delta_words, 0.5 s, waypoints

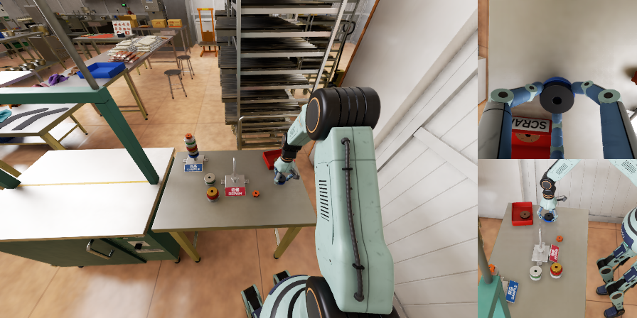R 221 679 513, 0 100 0, -99 0 14, 51, tips 0 -33 146, 28 17 146, -30 16 146. Base. Camera 718, 0 72 69, 100 0 0

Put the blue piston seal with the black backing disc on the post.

R left 36 up 128 away 1 ccw 5 close 15t500522492i473483486m528485487 B500500500
